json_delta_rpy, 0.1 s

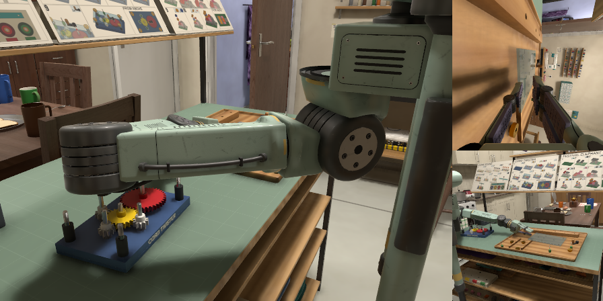R 608 -326 49, 0 -96 -29, 0 -29 96, 19. Base. Camera 127 559 384, 44 -82 -36, -88 -47 0

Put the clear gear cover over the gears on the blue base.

{"arm": {"position": {"x": 0.5, "y": -1.3, "z": -2.0}}}
